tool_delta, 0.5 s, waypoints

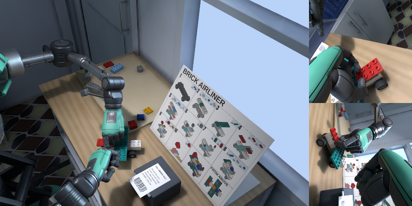R -117 754 509, 59 71 38, -19 -34 92, 0, tips 21 44 80, 17 48 125, 6 44 75, -10 40 66, -22 39 60. L -160 830 659, 0 100 -2, 2 2 100, 8, tips 18 -31 107, 18 -62 108, 6 -45 63, -10 -43 56, -22 -42 51. Base. Camera 1717, 0 69 72, 100 0 0

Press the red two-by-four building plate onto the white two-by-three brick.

R500500500t500500500i500500500m500500500r500500500l500500500 L500500510500500500492t500490496i502510495m500500500r500500500l501501500 B500500500
